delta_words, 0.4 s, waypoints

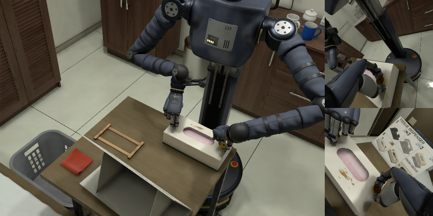R 118 1096 1073, 1 100 0, -23 0 -97, 21, tips 13 26 124, 24 62 125, 6 61 124, -11 43 56, -22 42 51. L 317 1096 946, 0 100 0, 24 0 -97, 21, tips 17 -29 124, 25 -64 125, 7 -64 125, -10 -43 56, -22 -42 51. Base. Camera 1974, 4 69 73, 100 -5 0

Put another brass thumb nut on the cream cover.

R right 1 near 1 cw 34 close 15t505521494i498491497m499493497r500500500l500500500 L left 2 near 2 cw 34 close 15t499481494i497512497m500510496r500500500l500500500 B500500500
